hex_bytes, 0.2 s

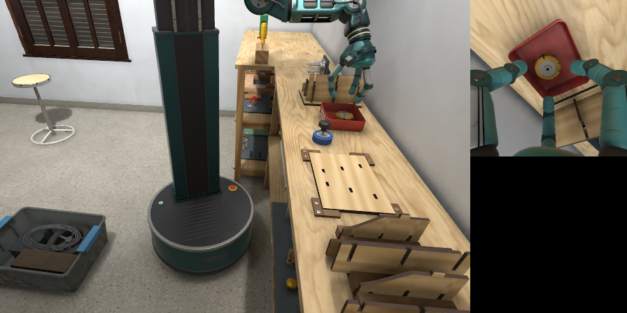R 365 318 831, 0 100 0, -40 0 92, 66, tips 0 -41 152, 36 21 152, -35 20 152. Base. Camera 1244, 1 56 83, 100 -3 0

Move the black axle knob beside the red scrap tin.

9EA6F37D38097F486D8D7800800800800800800800800800800800800
